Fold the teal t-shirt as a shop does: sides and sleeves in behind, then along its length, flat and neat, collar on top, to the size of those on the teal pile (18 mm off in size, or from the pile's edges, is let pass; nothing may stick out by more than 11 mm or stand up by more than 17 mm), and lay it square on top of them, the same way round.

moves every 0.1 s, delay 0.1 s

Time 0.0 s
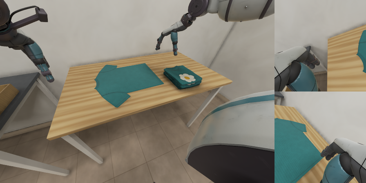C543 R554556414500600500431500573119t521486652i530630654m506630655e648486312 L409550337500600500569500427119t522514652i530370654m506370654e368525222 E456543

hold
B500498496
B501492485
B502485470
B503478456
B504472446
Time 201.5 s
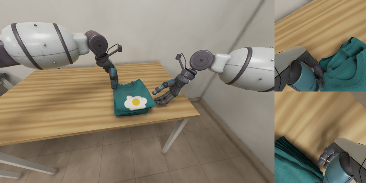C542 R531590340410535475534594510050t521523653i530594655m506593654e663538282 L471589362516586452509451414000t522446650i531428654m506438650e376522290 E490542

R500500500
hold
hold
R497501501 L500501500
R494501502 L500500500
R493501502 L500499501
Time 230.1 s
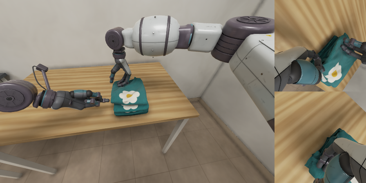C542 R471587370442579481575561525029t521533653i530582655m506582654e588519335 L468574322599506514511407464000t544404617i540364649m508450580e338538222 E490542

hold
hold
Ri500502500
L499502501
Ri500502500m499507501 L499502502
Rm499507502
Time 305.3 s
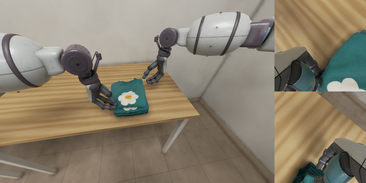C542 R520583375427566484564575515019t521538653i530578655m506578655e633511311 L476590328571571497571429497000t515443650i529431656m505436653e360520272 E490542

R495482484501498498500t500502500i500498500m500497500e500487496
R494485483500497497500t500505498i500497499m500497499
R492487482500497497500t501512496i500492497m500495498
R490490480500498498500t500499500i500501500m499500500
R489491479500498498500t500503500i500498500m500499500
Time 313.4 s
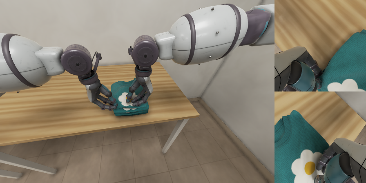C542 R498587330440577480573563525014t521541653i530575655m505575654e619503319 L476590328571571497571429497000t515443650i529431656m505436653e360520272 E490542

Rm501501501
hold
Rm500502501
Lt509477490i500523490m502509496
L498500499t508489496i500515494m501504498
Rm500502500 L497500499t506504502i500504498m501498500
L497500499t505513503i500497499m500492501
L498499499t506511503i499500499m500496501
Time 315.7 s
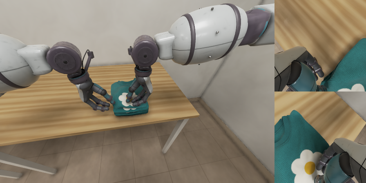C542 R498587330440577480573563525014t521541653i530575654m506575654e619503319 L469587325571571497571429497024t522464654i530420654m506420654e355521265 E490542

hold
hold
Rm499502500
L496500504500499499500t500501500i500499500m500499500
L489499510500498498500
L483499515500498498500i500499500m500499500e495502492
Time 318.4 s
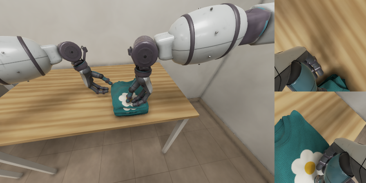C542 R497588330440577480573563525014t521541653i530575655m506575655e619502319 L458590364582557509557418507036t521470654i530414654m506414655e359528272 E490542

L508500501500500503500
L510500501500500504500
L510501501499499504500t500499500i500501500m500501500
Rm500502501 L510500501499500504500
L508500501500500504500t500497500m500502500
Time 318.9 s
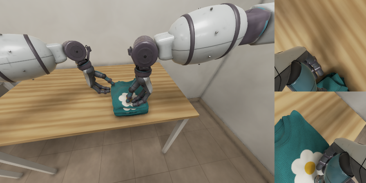C542 R497588330440577480573563525014t521541653i530575655m506576655e619502319 L462591365578561509561421507036t521470654i530414654m506414655e362526275 E490542

L505499501500500503500m500501500
Ri501500500 L503498500499500503500t501492498i500504499m500502499
L501498501t500498500i500503500m500503500
L500498501500500502500t500498500i500501500m500501500
L500498500500500503500t501489498i500506499m500504499
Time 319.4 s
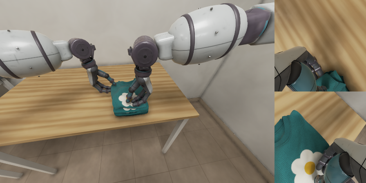C542 R497588330440577480573563525014t521541653i530575654m506575655e619502319 L464590365575566509566425508027t522465653i530417654m506417654e365524279 E490542

L501497500t500499500i500501500m500502500
Ri499501500 L501498500500500502500t500500501i500503501m500504501
Lt499501501i500502501m500504501
Li500504500m500504500
L501501501499500500500t500492498i500505499m500503499
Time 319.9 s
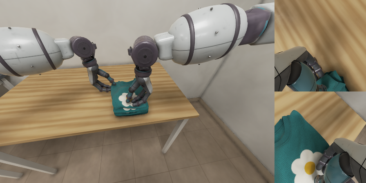C542 R497588330440577480573563525014t521541653i530575654m506575655e619502319 L465589365572569509568427508019t522461653i530422655m506422655e366523280 E490542

L501501501499500501500t501484495i500510497m500505498
Lt500499500i500502500m500503500
Rm501502500 Lt500505502i500498501m500499501
L500500500500500501500t501495499i499505499m500503499
Lt502478492i499515495m501508497
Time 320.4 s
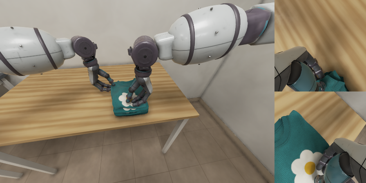C542 R497588330440577480573563525014t521541653i530575654m506575654e619502319 L465590365571570508569428508010t522456653i530426654m506425654e367522281 E490542

Rm500502501 L501501500t503470487i499520492m501511495
Ri501500501 L501501500500500501500
Rm499502501 L502500500m500507497
L501499501
Li501519492m500507497
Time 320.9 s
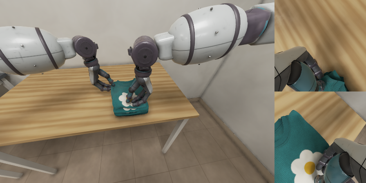C542 R497588330440577480573563525014t521541653i530575655m506575654e619502319 L465590365570571508570429508000t522450651i528429653m506431652e367522281 E490542

Lt503474488m500508497
Ri499501500
hold
Rm500502501 Lt502473488
Ri500501499
hold
Li498520492
L500500501
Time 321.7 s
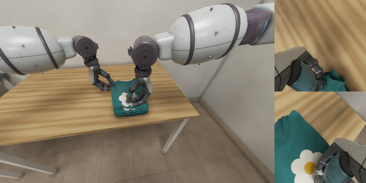C542 R497588330440577480573563525014t521541653i530575654m506575654e619502319 L465590365570571508570429508000t523450651i531429654m506432653e367522281 E490542

Ri500500501 L501500503
L501500505m501508497
L501500506t503472488
L500500506
L500501506i499520492e503497503
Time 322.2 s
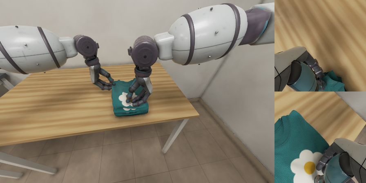C542 R497588330440577480573563525014t521541653i530575655m506575655e619502319 L466589368570571508570429508000t523450651i530430654m506432653e369522283 E490542

L500501505i499521491m500508496
L500500504t503471487i498521491
Ri501501500
L500500501
hold
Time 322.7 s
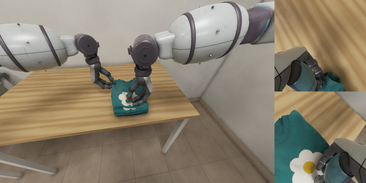C542 R498587330440577480573563525014t521541653i530575655m506575655e619502318 L466589369570571508570429508000t521450652i528430654m505432653e370520284 E490542

Ri500501500
hold
L499500501
L499500502
Ri499501500 L500500503
R500500500500499501500 L500500503
R499496500500496501500m500503501
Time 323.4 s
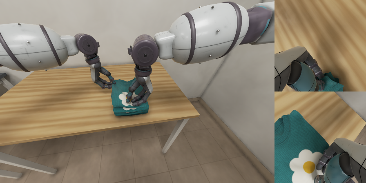C542 R498587330440577480573564525014t521541653i530575654m506575655e619502318 L466589370570571508570429508000t521450652i528430654m505432653e370520284 E490542

R498491500500493500500
R498488500
R496488500i500499500m500499500
R488491499499500501500m500498499
R478495498e481494509
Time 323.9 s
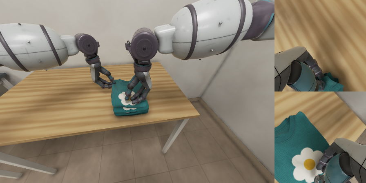C542 R495581330441577476571564530015t521541653i529575654m506577655e617500319 L466588370570571508570429508000t521450652i528430654m505432653e370520284 E490542

R473497498499500501500e476494511
R471497498500500502500e475494510
R472497498500500502500
R475497497500500502500
R484502498
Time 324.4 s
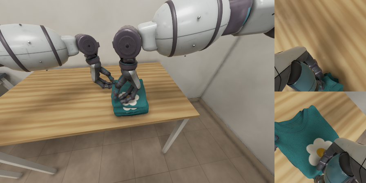C542 R481580329439575475569566529014t521541653i529575654m506576654e607498323 L466589370570571508570429508000t521450652i528430654m505432653e370521284 E490542

R494507499
R499509500
R499509499
R498509499
R498510499
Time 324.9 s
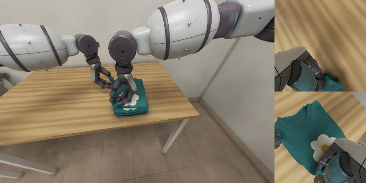C542 R478584328439575475569566529014t521541653i529575654m506576654e602500326 L466589370570571508570429508000t521450652i528430654m505432653e370521284 E490542

R498510499
R498509500
R499505500i501500500
hold
Ri501502501
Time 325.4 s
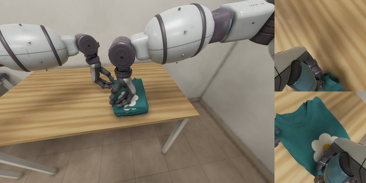C542 R477587328439575475569566529013t521541653i530574654m506575654e601502327 L466589370570571508570429508000t521450652i528430654m505432653e370521284 E490542

Ri500502501
Rm500501501
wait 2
Ri500502501
Lt504473488
Ri500503500 Lt502485494i501511495m501501498
Rm500502500 L500499501t501505500i501496500m500490501
L500498501t500516502i501488501m500485502
L500498500t500519502i500486501m500486501
Rm500502501 L499499500i500490500m500493500
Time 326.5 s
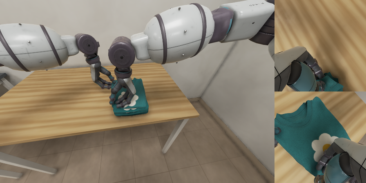C542 R477587328439575475569566529014t521541653i530575654m506575654e601502327 L466588370570571508570429508018t522459653i530422655m506420654e370520284 E490542

L498498500t500505500i500497500m500498500
Ri500502501 L498498500
L498498500t500499500i500501500
L497499500
L496498500
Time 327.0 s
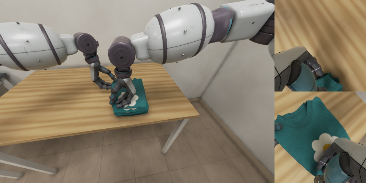C542 R477587328439575475569566529014t521541653i530575655m506575654e601502327 L465587370570571508570429508031t522468653i530416655m506416654e370520283 E490542

L494498499
L492497499
L491497499
Ri500503501 L491497499
L492498499
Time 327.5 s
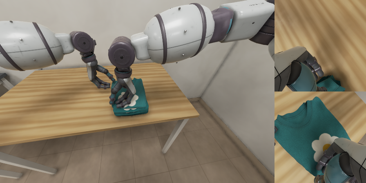C542 R477587328439575475569566529014t521541653i530575655m506575654e601502327 L461586369570571508570429508030t522467653i530417654m506416654e367520281 E490542

L493498499
L495499499
Rm500501501
Ri500502501
hold
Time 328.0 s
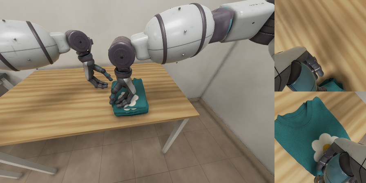C542 R477587328439575475569566529014t521541653i530575655m506575655e601502327 L458585369570571508570429508030t522467653i530417654m506416654e366520280 E490542

R500500500
R500495500m500501500
R499491500e500494498
R499488500i500502500e501492497
R501487501i500500499e501494497
R505488506i500498499m500499499e506496496 L500500500
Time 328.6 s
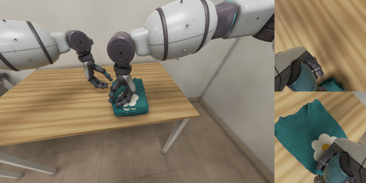C542 R477583328439575475569566529015t521541653i530577655m506576655e601499326 L458585369570571508570429508030t522467653i530417654m506416654e366520280 E490542

R508489511e509496495
R512490516499500500500
R514489521
R518489527500501500500
R520490532
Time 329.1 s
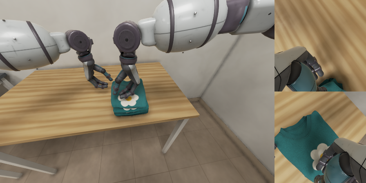C542 R483577336439575475569566528014t521541653i530575655m506575654e607499324 L458585369570571508570429508030t522467653i530417654m506416654e366520280 E490542

R524491537500501500500e516503493
R526494541e516503493
R528496544500501500500e515505494
R528498546
R528499547500501500500
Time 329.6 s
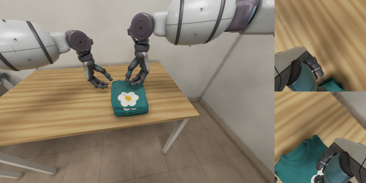C542 R498574360438575475569567527014t521541653i530575655m506575654e616502320 L458585369570571508570429508030t522467653i530417654m506416654e366520280 E490542

R527501544
R524502540501501500500e504504499
R519502532
R510500517501501500500
hold
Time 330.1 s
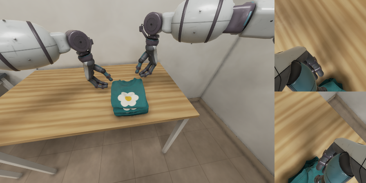C542 R510574379438574476569567527014t521541653i530575655m506575654e619505320 L458585369570571508570429508030t522467653i530417654m506416654e366520279 E490542

hold
hold
hold
R494505495 L498500497500501498500
R488508490 L495501492500501496500t500496500i500502500m500501500
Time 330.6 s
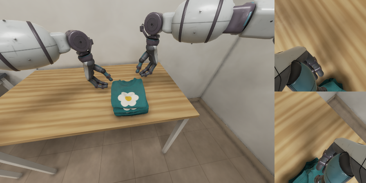C542 R509575378438575477570567527014t521541653i530575655m506575654e618505320 L458585368571570508569429508030t522467653i530417654m506416654e365521279 E490542

R485510487 L493502489500502494500t500499500i500501500
R485509488 L492502487500502493500t500498500i500501500m500501500
R488509492 L493502486500502492500t499501500m500501500
R491508498 L493502485500503492500t499500500i500501500m500501500e484507479
R493508500 L493502482500503491500m500501500
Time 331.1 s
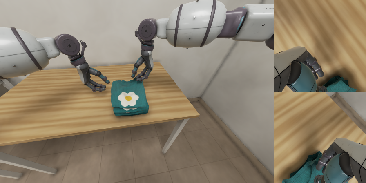C542 R502580373438575477570567527014t521541653i530575655m506575654e615507322 L455586361580560505560420505027t521466653i530418654m506418654e358525270 E490542

R493508501 L493503480500503491500t500499500m500501500
R495506504 L494504479500503490500t500497500i500501500
R497503507 L495503478500504490500t500499500m500501500
R498502508 L495505477500504490500t500498500i500501500
R498502508 L496505476500503490500t500501500m500501500
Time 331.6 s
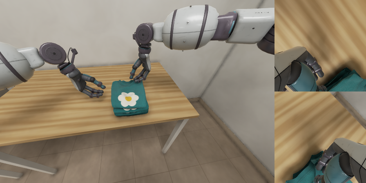C542 R500583376438575476570567527014t521541653i530575655m506575654e612509324 L452587350589545500545411502024t521464653i530420654m506419654e349533257 E490542

R498501509 L498505474500503490500
R499501509 L498505474500503490500t500501500i500501500m500501500e488508474
R499502509e495499502 L499505474500504490500t500499500
R499503508e494497502 L500505474500504490500m500501500
R498502506 L501505475500503491500t500497500i500501500
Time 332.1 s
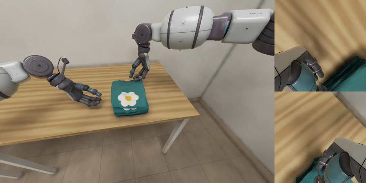C542 R499583380438574476569567527014t521541653i530575655m506575654e609508325 L452589335596528495528404499023t521464653i530421654m506420654e343537243 E490542

R500506502 L501506475499503492500t500499500m500501500
R500505502 L502505477500503492500t500497500i500501500
R500506501 L503505479500502492500t499500500m500501500
R500506501 L502505481500502494500t500501500
R500506501 L502503484500502495500t500501500
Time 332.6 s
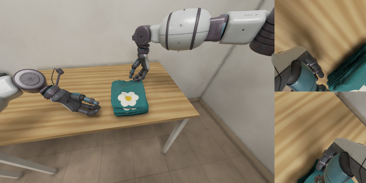C542 R498586381438575476570567527014t521541653i530575655m506575654e609510326 L453591323598515490515401499020t521462653i529422654m506422654e340542232 E490542

L501502491
hold
Rm500501501
hold
R500500500
R500495500
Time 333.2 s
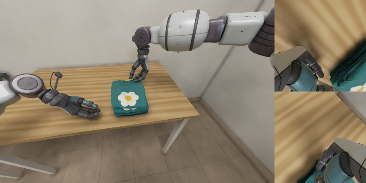C542 R499587382438575476570567527014t521541653i530575655m506575655e609510326 L454591320599513489512401499020t521462653i529422654m506422654e340542230 E490542

R500490500
R500488500
R499487499
R497488494
R495490489
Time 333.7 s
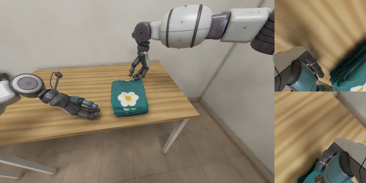C542 R498581380438575477570567527014t521541653i530575655m506576655e609508325 L454591320599513489513401499020t521462653i529422654m506422654e339542230 E490542

R493490483e501491497
R491490477500499500500e499488497
R488491472
R486493468500499500500
R484495463
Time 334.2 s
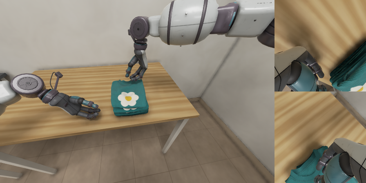C542 R493576368438575476569566528014t521541653i530575655m506576655e609503324 L454591320599513489512401499020t521462653i529422654m506422654e340542230 E490542

R482497460499499500500
R481500457499498500500e494491500
R480502455
R480504454500499500500
R481507456
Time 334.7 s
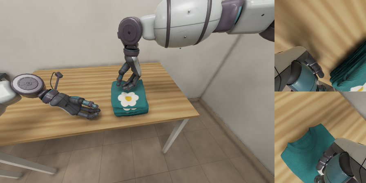C542 R482577344438575475569566529014t521541653i530575655m506576655e606500324 L454591320599513489512401499020t521462653i529422654m506422654e340542230 E490542

R483507461e486493503
R486507467
R491507480
R497509494
R501510500
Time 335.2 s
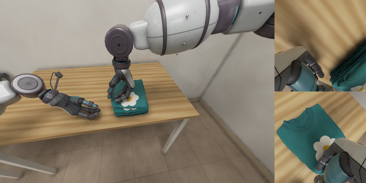C542 R476581330438575475569566529014t521541653i530575655m506576655e601498326 L454591320599513489512401499020t521462653i529422654m506422654e340542230 E490542

R501511501
R500510500
R500510500
R500510500
R500509500
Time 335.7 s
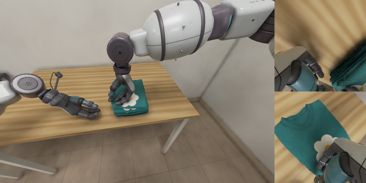C542 R476586330438574475569567529014t521541653i530575655m506576655e600501327 L454591320599513489513401499020t521462653i529422654m506422654e340542230 E490542

R501506499
R501503498
R500501497
R500501496
R500501496500499500500i500501500
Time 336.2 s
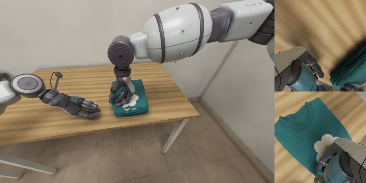C542 R476587329438575475569567529013t521541653i530574654m506574654e600502327 L454591320599513489513401499020t521462653i529422654m506422654e340542230 E490542

R500501497i500502500
R500501497m500503501
R500501496i500502501
R501501496
R501501496
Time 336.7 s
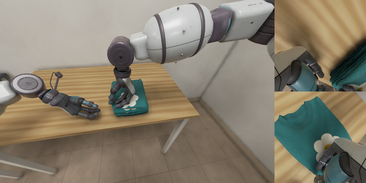C542 R477587327439575474569566529014t521541653i530575655m506575654e600502327 L454591320599513489513401499020t521462653i529422654m506422654e340542230 E490542

Rm499502500
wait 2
Rm500502501
hold
R500502500
hold
R500502499
R500502498
R500502497i500502500
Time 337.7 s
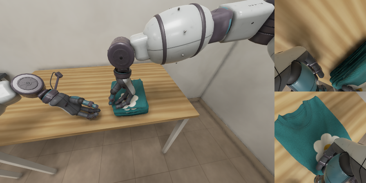C542 R477588326439575474569566529014t521541653i530575655m506575654e601502327 L454591320599513489513401499020t521462653i529422654m506422654e340542230 E490542

R500502497
R500502497e499496499
R500502497e499496499
R500501496e500500500
hold
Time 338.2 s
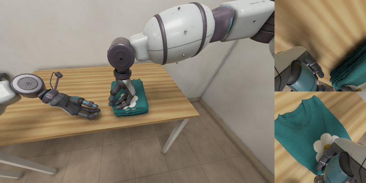C542 R477588325439575474569566529014t521541653i530575654m506575654e600501327 L454591320599513489512401499020t521462653i529422654m506422654e340542230 E490542

R501501497i500503501
R501501496
R500501497m501501501
hold
hold
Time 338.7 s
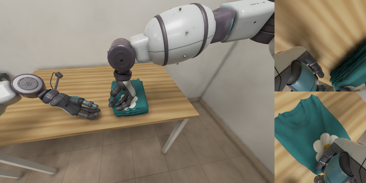C542 R477588324439575474569566529014t521541653i530575655m506576654e601501327 L454591320599513489513401499020t521462653i529422654m506422654e340542230 E490542

hold
hold
Rm499500499
hold
hold
hold
hold
Ri500502501
hold
hold
Rm500500501
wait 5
L498499508500499502500t500502500i500498500m500498500
Rm501500499 L497497517500498506500t500505500i500495500m500495500
L497496524500497508500t500507500i500494500m500493500
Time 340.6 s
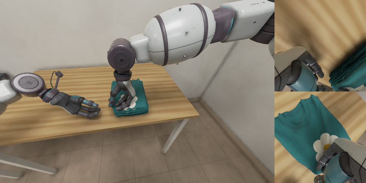C542 R477588324439575474569566529014t521541653i530575655m506575655e601501327 L453591324598516491516401499024t521464653i529420654m506420654e340542233 E490542

L497496527500497510500i500495500m500495500
L498495529500497511500e508487527
L500495531500496512500
Ri499503500m499501501 L501495532500495513500
L503495532500495513500
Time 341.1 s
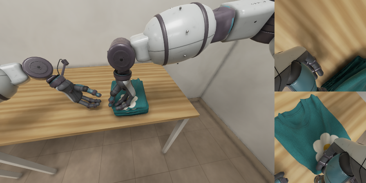C542 R477587324439575474569566529014t521541653i530575655m506575654e601501327 L452589340593536497536407501034t521469653i530415654m506415654e345535248 E490542

L505495531500495513500
L508495530500495513500
Ri500503501 L510496529500495513500e521482536
Ri501503501 L511497527500496512500e521480533
L512497524500496511500e522484532
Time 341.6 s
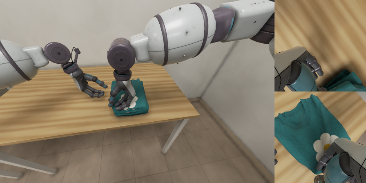C542 R477588324439575474569566529014t521541653i529575654m506575655e600501327 L455588357582556504556417505034t521469653i530415654m506415654e355527266 E490542

L512498521500496511500
L511498518500497510500
L511497515501497507500
L510499509500498504500
L510500503
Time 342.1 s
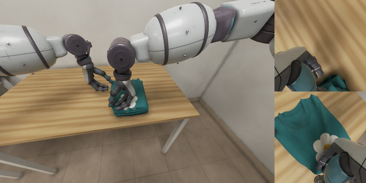C542 R477587324439575474569566529014t521541653i530575654m506575655e600501327 L461587365573568508567427508034t521469653i530415654m506415654e364522278 E490542

L511500501
L511500501
L511500502
L510500502
L510500502
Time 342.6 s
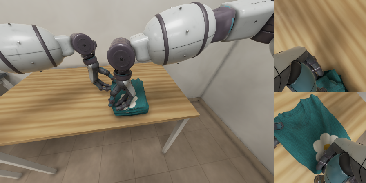C542 R477587324439575474569566529014t521541653i530575654m506575655e601501327 L467587366573568508568427508034t521469653i530415654m506415654e367522281 E490542

L510500502t500498500i500501500m500501500e506497506
Lt500494500i500504500m500505500e503497503
Rm501500499e499499500 L501501500
L498502499500500501500t500495500i500504500m500505500
Ri499503501 L498499500t500496500i500504500m500504500
